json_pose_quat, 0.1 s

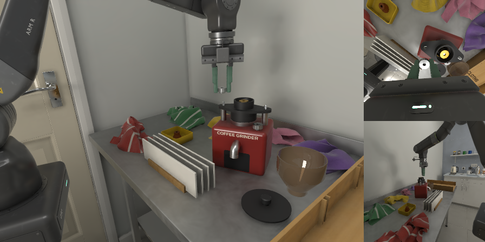R 637 1 249, 0 0 -100, 89 -46 0, 25. Base. Camera 306 -564 396, 31 88 -35, 93 -36 -7
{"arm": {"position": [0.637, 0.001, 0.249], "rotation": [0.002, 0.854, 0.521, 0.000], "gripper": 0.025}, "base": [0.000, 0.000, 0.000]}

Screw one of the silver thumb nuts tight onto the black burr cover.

{"arm": {"position": [0.642, 0.006, 0.245], "rotation": [0.001, 0.718, 0.696, 0.000], "gripper": 0.016}}
